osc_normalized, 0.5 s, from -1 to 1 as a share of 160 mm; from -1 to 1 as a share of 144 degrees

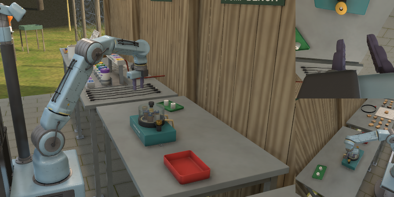R 548 238 219, 0 0 -100, -93 -36 0, 36. Base. Camera 91 -1230 671, 30 90 -32, 95 -32 -1

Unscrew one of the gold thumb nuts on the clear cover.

[0.096, 0.051, -0.077, -0.001, 0.000, -0.071, 0.00, 0.000, 0.000, 0.000]
